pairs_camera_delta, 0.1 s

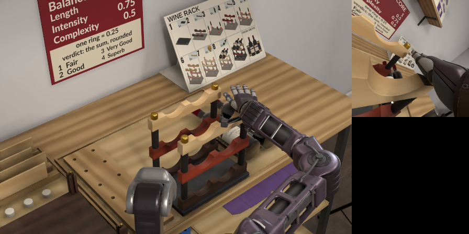R 181 -8 1621, -4 45 89, -7 -89 45, 24, tips 47 87 62, 22 121 81, 4 127 88, -15 122 82, -33 103 71. Base. Camera 1209, -1 -79 -61

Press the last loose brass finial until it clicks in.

position x=+0 y=+6 z=+5 grip=+1 thumb thumb_x=+0 thumb_y=+0 thumb_z=+1 index index_x=+0 index_y=+0 index_z=+0 middle middle_x=+0 middle_y=+3 middle_z=-4 ring ring_x=+0 ring_y=+0 ring_z=+0 little little_x=+0 little_y=+0 little_z=+0 | base forward=+0 left=+0 turn_left=+0.0
